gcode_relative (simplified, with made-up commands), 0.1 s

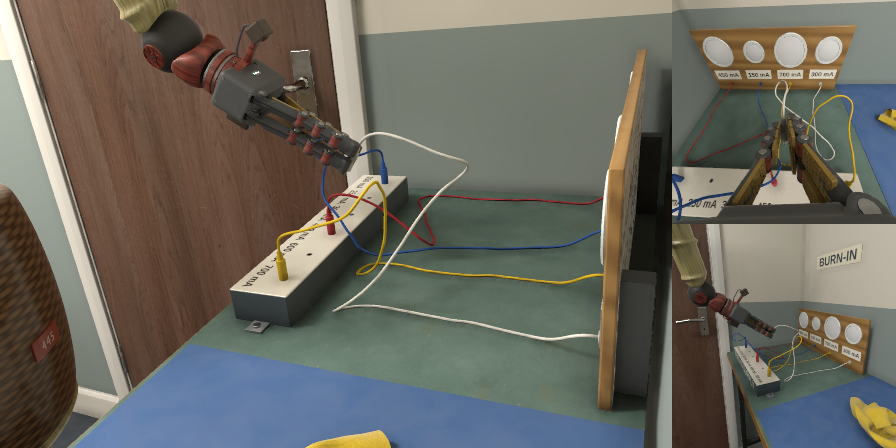R 611 126 180, 80 -25 -55, -30 -95 0, 11. Base. Camera 689 -670 411, -12 91 -39, 99 8 -12

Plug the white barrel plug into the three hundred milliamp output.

G91 G1 X-8.6 Y20.3 Z2.2 A-1.2 B-3.9 C0.5 S0.3
